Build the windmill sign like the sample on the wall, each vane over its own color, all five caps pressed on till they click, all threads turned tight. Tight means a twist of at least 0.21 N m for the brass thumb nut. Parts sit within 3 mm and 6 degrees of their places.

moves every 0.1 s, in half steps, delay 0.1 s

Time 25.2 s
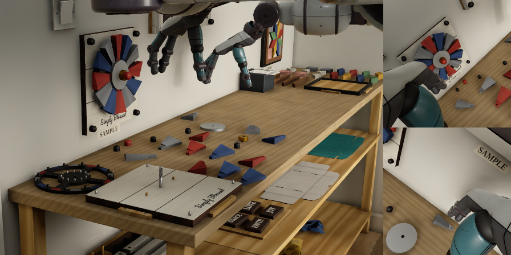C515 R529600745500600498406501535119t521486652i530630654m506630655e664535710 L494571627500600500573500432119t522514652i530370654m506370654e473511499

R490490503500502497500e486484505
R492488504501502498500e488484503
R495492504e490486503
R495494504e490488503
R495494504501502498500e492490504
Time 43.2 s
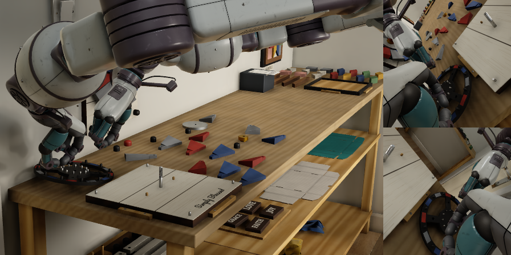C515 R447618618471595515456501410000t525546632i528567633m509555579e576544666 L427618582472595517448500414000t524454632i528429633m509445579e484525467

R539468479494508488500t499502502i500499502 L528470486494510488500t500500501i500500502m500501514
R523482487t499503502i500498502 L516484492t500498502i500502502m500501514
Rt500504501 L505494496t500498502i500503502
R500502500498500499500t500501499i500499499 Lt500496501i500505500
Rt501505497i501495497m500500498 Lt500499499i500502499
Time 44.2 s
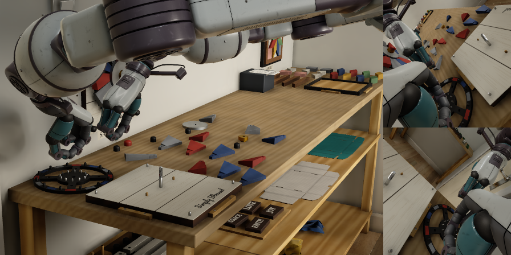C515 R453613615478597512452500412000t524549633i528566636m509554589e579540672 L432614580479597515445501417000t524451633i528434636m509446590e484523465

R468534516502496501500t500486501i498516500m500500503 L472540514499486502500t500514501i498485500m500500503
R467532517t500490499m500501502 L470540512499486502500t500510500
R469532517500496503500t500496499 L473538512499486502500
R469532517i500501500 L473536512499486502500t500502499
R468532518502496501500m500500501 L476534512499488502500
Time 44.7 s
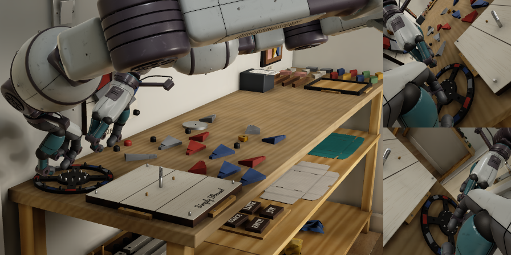C515 R445621619476596512455500411014t524534633i526583636m509554592e574546663 L424623583477597512455500411013t524465634i526418636m509446592e483527471

R468532516502496501500 L483528509502490501500
R471530515
R479522511502498501500 L497502500
R491510505
R499502502502500501500
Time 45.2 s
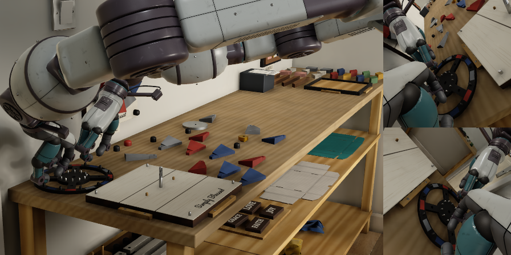C515 R438628622476596511458500409014t524534633i526583636m509554593e568550652 L421628584476597511460501408014t524466633i526417636m509446592e482530474

L502500501
hold
hold
hold
L500500503
hold
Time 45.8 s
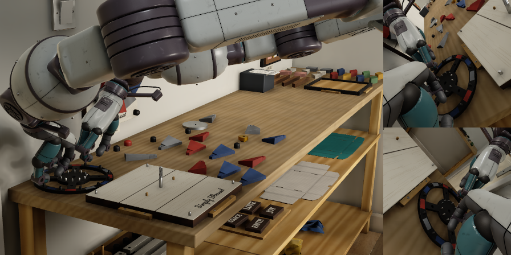C515 R438628623475596512458500409014t524534633i526583636m509554593e568550652 L421628584476597511460500408014t524466633i526417636m509446592e482530474

hold
hold
R499516502 L500516500e497500508
R499530502 L501532498497500500500
R499540502 L500542497
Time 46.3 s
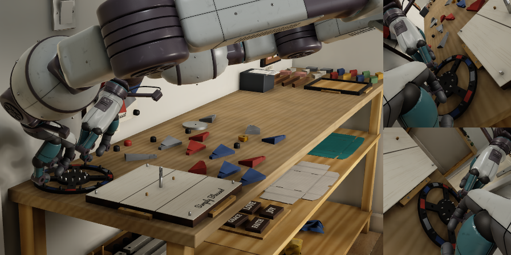C515 R438628623475596512458500409014t524534633i526583636m509554593e568550651 L421629585476597511460501408014t524466633i526417636m509446592e482530474

R498532503 L498534499
R500520500 L498520499
hold
hold
L500504500
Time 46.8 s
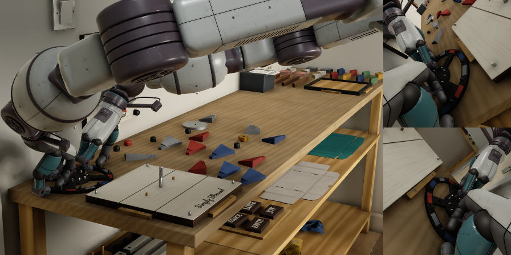C515 R438635623475596512458500409014t524534633i526582635m509554593e567553647 L421635585476597510460500408014t524466633i526418635m509446592e482533477

Rt500503500i500497500 Lt500497500i500503500
Rt500505500i500495500 Lt500495500i500505500
R499502502
Ri500495500 Li500504501
Ri500495500 Li500504501
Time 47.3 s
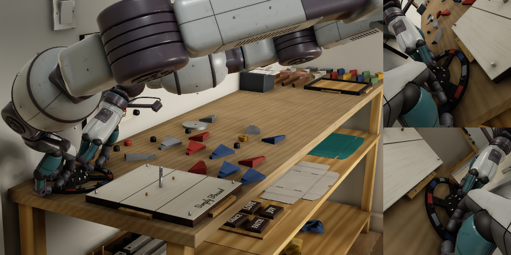C515 R438635623475596512458500409008t524538633i526578635m509554593e567553647 L422635585476597510460500408008t524462633i526421635m509446592e482533477

Rt500501500 Lt500499500i500504501
Rt500503500i500495501 Lt500498500i501505500
Rt500504500i500501500 Lt500497500i500502500
Rt500504500i500501500 Lt500496500i500499500
Rt500500499i500498499 Lt500496500
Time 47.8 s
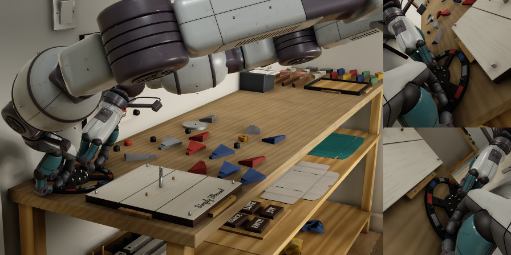C515 R438635623475596512458500409002t524541634i527573636m509554593e567553647 L422635585476597510460500408003t524459633i527426635m509446592e481533477

Rt501501498i501494498m500500497 Lt500500499i500502499
Ri501494499m500500496 Lt501499499i501505499m500500498
R499500502i501496499m500499496 L500500500m500500497
R500494503m500500496e501492508 L498496499t500498499m500500496
R500488503t500503499e503490512 L498490499t500497499m500500496
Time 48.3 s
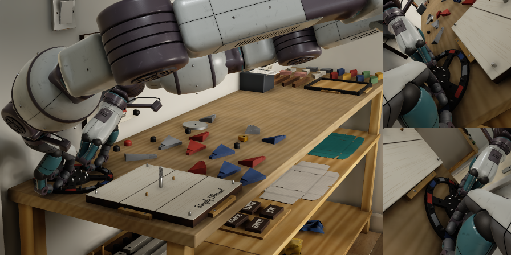C515 R438635623475596512458500409002t524541633i527573635m509554589e567553647 L422635585476597510460499408002t525458633i527426635m509446591e481533477

R499482502499500502500t500504499i501495498m500501497e503488512 L498482499i501505498m500500496
R500478500i501494497m500500497 L500478497t500497499m500500496
R500476500t500505499i501493497m500500497 L500476497t501496498i501507497
R502474501t500505498m500500497 L501476498t501495498m500499497
R500472503t501506498i501492496 L498472499i501508497m500499497
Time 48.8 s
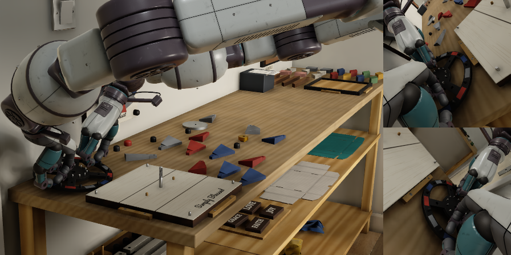C515 R438631623475596511458500409001t524542633i527573636m509554584e567550650 L422631585476597510460499408001t524457633i527426636m509446585e482531475

R499470502m500501498 L498470499t500494497i501508496m500499497
R500472500t501507497i501491495m500501498 L498470499t500493497i501509496
R502476501 L501478498t501493497m500500498
Ri502490495m500500498 Li502509495m500500498
hold
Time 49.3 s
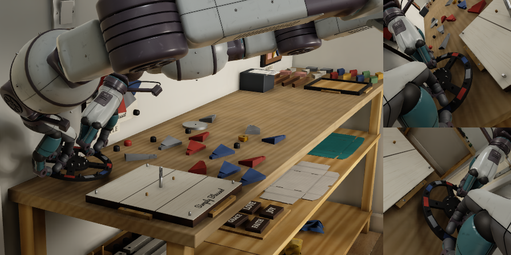C515 R438624623475596512458500409002t524542633i527573636m509556581e568547654 L421624585476597510460499408001t524457633i527426636m509445581e482528473

hold
L498500499
R504490498 L504490495
R515474494 L512476491
R527460488500502500500 L523460487500502500500e506472472
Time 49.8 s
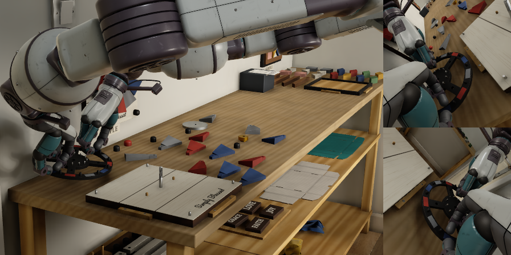C515 R438623623475596511458500409002t524542633i527573636m509555580e568547654 L422624585476597509460499408001t524457633i527427636m509445579e482528473

R539452485500504500500 L535454484501504498500
R553458478500508497500e540470566 L543458483500508497500
R566468473498514496500e546470571 L549472480498514496500
R578480467495518494500e552472570 L553482480496520495500
R585488465494522495500e553476566 L556490483496524492500
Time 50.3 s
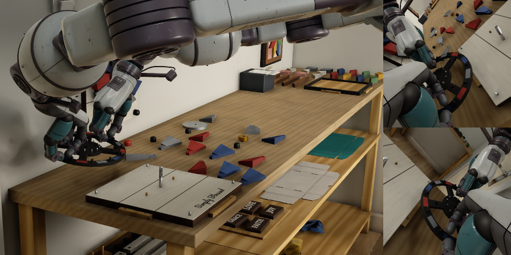C515 R449613618477596513452501412002t524542633i527573636m509555580e577541669 L431614581477597510456499410001t524457633i527426636m509445579e484522465

R589496463494524495500e550476559 L558496484496526492500
R592500460493526492500 L559502485495528494500
R593500458493526492500 L561502486495528494500t500494498i501508496m500499499
R594502457492528494500 L561504486493528492500t500493497i501509495
R591504457494528495500 L561504489493528492500
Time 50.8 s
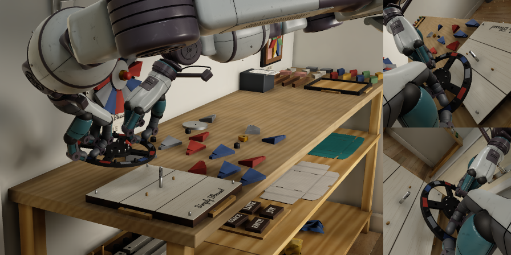C515 R472612609484598513434500425002t524542633i527572636m509555580e589536683 L445613577484598511437499422002t524457633i527427636m509444579e486521461

R590504459492528494500 L563504491493528492500t501492497
R586502458492526494500 L562502492494526495500e496496505
R579502460494524495500e536530513 L556502493494524495500e496494505
R567502466495520496500 L548500494494522495500
R552502472495516496500 L539502495495518496500
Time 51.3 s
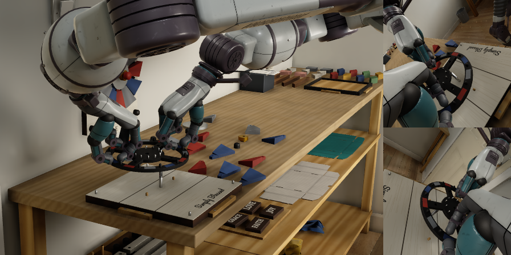C515 R495613598491599511418499442002t524542633i527572636m509555580e601543689 L461614574491599509421498439002t524458634i527427636m509444578e486521461

R535506481497510498500 L528504496497512498500t501493497i501507496
R516502492 Lt501496498i501505497
Lt501497498i501504498
Rt501507497i501492495m500501499 Lm500501501
Rt501504499i501495497 L500500500
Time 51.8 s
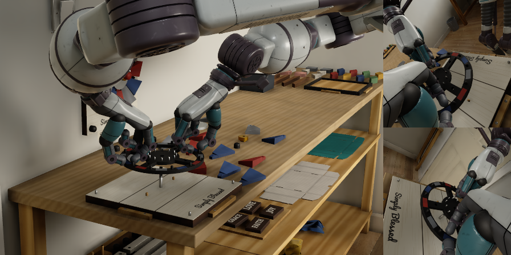C515 R503613594493599509414499449002t524541633i527572636m509555580e604547690 L467614573493599507416498446002t524458634i527427635m509444578e485521462

Rt501503499m500500499
hold
R502500501m500499501 L502498501
hold
R502500501
hold
